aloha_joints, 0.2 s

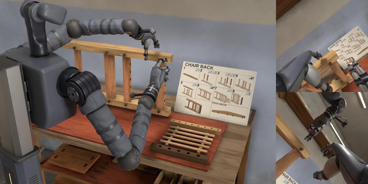R joints 8 31 -16 115 -95 -21 109, 596 -228 350, 100 2 -6, 5 18 98, 76, tips 15 3 125, 23 93 127, 6 96 125, -9 40 66, -21 39 59. L joints 106 -5 -86 72 54 -89 85, 620 -123 417, 25 -3 -97, -96 -16 -24, 96, tips 15 12 123, 24 -106 124, 6 -106 125, -10 -40 67, -22 -39 60. Torso joints 686. Base. Camera -703 -1148 1000, 69 58 -43, 64 -77 -1
[1.846, -0.082, -1.507, 1.254, 0.935, -1.553, 1.492, 1.00, 0.015, 0.012, 0.123, 0.024, -0.106, 0.124, 0.006, -0.106, 0.125, -0.010, -0.040, 0.067, -0.022, -0.039, 0.060, 0.140, 0.547, -0.278, 2.010, -1.665, -0.370, 1.905, 0.79, 0.015, 0.003, 0.125, 0.023, 0.093, 0.127, 0.006, 0.096, 0.125, -0.009, 0.040, 0.066, -0.021, 0.039, 0.059, 0.686, 0.000, 0.000, 0.000]

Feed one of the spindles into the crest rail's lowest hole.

[1.841, -0.075, -1.525, 1.414, 0.903, -1.628, 1.623, 0.95, 0.015, -0.001, 0.125, 0.024, -0.095, 0.125, 0.006, -0.099, 0.125, -0.010, -0.039, 0.067, -0.021, -0.039, 0.060, 0.120, 0.620, -0.253, 2.034, -1.230, -0.329, 1.577, 0.64, 0.015, 0.014, 0.125, 0.024, 0.087, 0.126, 0.006, 0.084, 0.125, -0.010, 0.040, 0.065, -0.021, 0.039, 0.059, 0.686, 0.000, 0.000, 0.000]
